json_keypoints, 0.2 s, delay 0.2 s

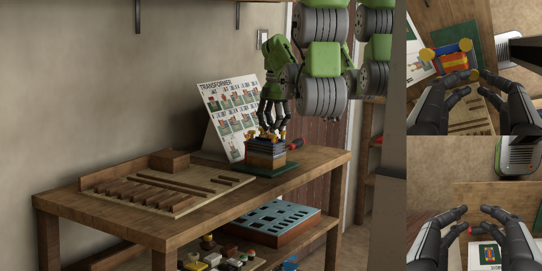R 332 -504 135, 0 0 -100, 0 100 0, 22, tips 18 -19 147, 18 19 147, -18 19 147, -18 -19 146. L 368 -121 153, -1 1 -100, -97 26 1, 13, tips 19 16 145, 18 -13 144, -18 -13 144, -18 14 144. Base. Camera -513 1476 536, 57 -79 -22, -81 -59 2
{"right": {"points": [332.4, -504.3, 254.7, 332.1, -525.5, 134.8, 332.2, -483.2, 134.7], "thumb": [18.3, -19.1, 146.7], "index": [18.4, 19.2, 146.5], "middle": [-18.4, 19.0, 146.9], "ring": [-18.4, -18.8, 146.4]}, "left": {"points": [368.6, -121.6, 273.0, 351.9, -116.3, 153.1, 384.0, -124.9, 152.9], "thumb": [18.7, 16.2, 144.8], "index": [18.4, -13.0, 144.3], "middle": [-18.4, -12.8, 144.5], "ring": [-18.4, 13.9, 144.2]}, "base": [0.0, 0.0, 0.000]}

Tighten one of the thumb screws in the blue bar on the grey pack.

{"right": {"points": [332.1, -504.4, 254.8, 331.9, -525.8, 134.8, 332.0, -483.2, 134.8], "thumb": [18.3, -19.9, 146.3], "index": [18.4, 19.5, 146.6], "middle": [-18.4, 19.1, 146.6], "ring": [-18.4, -18.9, 147.0]}, "left": {"points": [355.7, -119.2, 273.1, 337.2, -129.9, 153.1, 372.8, -106.7, 153.1], "thumb": [18.7, 19.1, 146.9], "index": [18.4, -19.7, 146.3], "middle": [-18.4, -19.2, 146.5], "ring": [-18.4, 19.3, 146.2]}, "base": [0.0, -0.2, 0.000]}
